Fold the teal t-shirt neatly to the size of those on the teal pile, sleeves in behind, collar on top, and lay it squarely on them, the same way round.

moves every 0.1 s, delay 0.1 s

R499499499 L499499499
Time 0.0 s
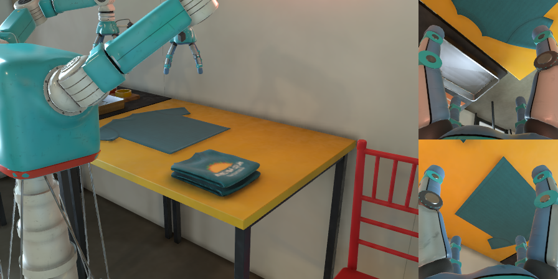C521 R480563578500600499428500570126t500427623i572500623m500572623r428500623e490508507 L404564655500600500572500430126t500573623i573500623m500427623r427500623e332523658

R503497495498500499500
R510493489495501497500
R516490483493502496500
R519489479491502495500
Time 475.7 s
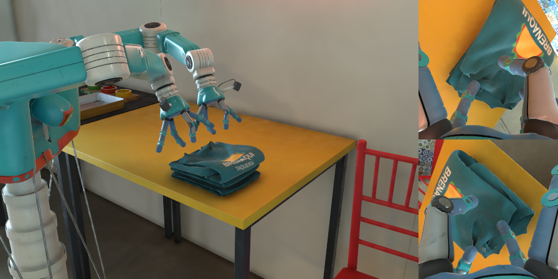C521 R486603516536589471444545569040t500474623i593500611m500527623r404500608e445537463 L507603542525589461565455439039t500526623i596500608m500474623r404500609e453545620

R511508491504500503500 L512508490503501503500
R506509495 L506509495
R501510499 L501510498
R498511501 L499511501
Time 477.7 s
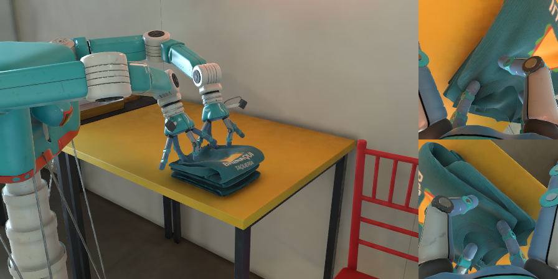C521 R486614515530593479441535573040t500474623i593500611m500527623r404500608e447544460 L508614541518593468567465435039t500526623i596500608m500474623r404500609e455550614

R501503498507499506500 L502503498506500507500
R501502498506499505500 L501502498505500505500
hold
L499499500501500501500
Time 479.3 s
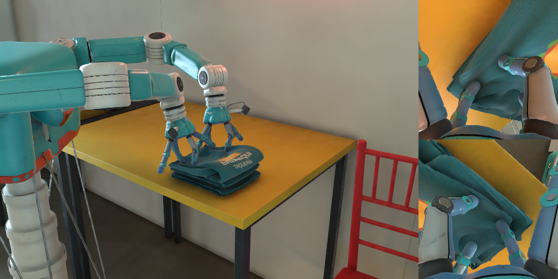C521 R484617516523597489438524575038t500474623i593500611m500524623r404500608e447547457 L506617542509597476569477432039t500527623i596500608m500474622r404500609e456551610

L498499501
Rm500505501 Lm500497501
Rm500505501
Rm500505501 Lm500496501
Lm500496502
Rm500505501
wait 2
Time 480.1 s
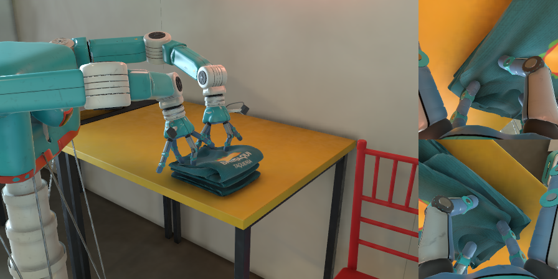C521 R483617517523597489438524575040t500474623i593500611m500527623r404500608e447547457 L506617543509597476569477432039t500527623i596500608m500474623r404500609e456551610

R498498501498500498500 L498498502498500497500m500495501
R497496503495500495500 L497496503496500495500
R495496505493500493500 L496496505494499493500
R494496505492500492500 L495496505493499492500
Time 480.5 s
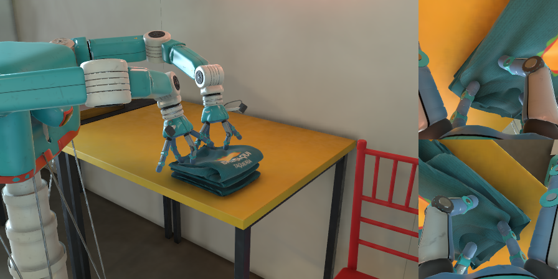C521 R483616518528594483440532573042t500474623i593500611m500528623r404500608e447545460 L505616543515595471568469434041t500527623i596500608m500472623r404500609e454550616

R494495505491500492500m500502501 L494496506492498491500
R493495506491500491500 L494495507491498490500e489496527
R493496506491499491500m500501501 L494495507491499490500
R493496506490499491500m500499500 L494495506491499490500m500498501
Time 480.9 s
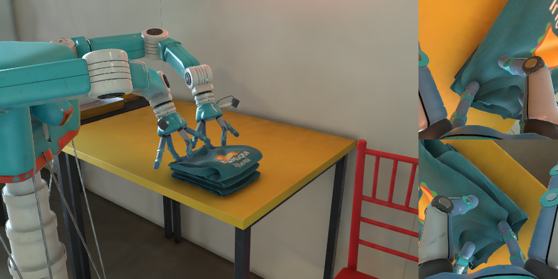C521 R481614520540587470444548568043t500474623i593500611m500530624r404500608e446542469 L503614546528587460564451440042t500527623i596500608m500471624r404500609e450549627

R494496506491500491500m500498499 L495496506491499491500
R494497506492500492500m500497499 L495496506492498492500m500499500
R494497504493499493500 L496496505493498493500m500500499
R495498503494499495500 L496496503494499494500m500501500
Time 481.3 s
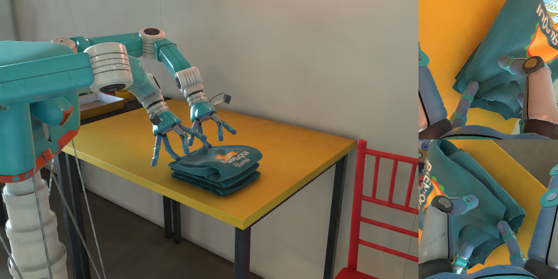C521 R479613522549578460450562560040t500474623i593500611m500527623r403500608e444541477 L501613548539577450559437448042t500527623i596500608m500471624r404500608e446550635

R497498502496500497500r501500501 Lm500501500r500500501
L499497501499500499500m500501500
hold
Lm500501500r499500499
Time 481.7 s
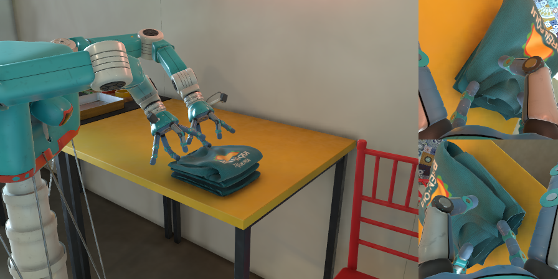C521 R479613522551575458452566559040t500474623i593500611m500527623r403500608e443541479 L501612549541575448556434450040t500527623i596500608m500473623r404500609e445551637

L500499500r499500500
Rr502500502 Lr498500498
R498500500 L499499500r499500499
R498502500 L498500500r500500501
R497502501 L497501501
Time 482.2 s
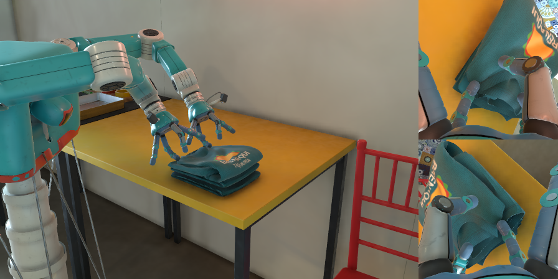C521 R478613522551575458452565559040t500474623i593500611m500527623r403500608e443542479 L501613549542575448556434450040t500527623i596500608m500473623r403500608e445551637

R496501502 L496500502r501500501
R495500503r502500502 L495499504r499500500
R494499504 L495498504r500500499
R494499504 L495498503
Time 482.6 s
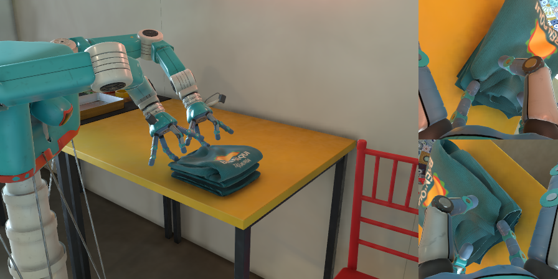C521 R477613523551575458452565559040t500474623i594500611m500527623r403500608e443542481 L499614550542575448556434450040t500527623i596500608m500473623r404500609e444552639

R495499503r501500501 L495498503r501500500
R495500502 L495498503r501500501
R495500502 L495498503r499500500
R496499502 L495498502
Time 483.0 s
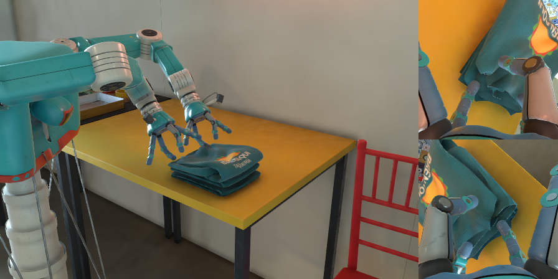C521 R475614525551575458452565559040t500474623i594500611m500527623r403500608e443542482 L498614551542575448556434450040t500527623i596500608m500473623r406500610e443552640

R497499501 Lr500500501
Lr499500499
Lr499500499
Lr499500499
R499494500 L500493501r497500497
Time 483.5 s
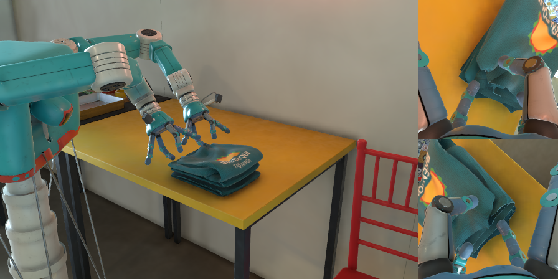C521 R475614525551575458452565559040t500474623i594500611m500527623r403500608e443542482 L497614551541575448556434450040t500527623i596500608m500473623r404500609e443551641

R499486500501499501500r501500500 L500485501501500502500
R498480500501499502500e501493496 L499479500r499500499e500483497
R498478499501499502500e499485494 L499477499502500503500r499500499
R502482496502499501500 L503481498501500503500
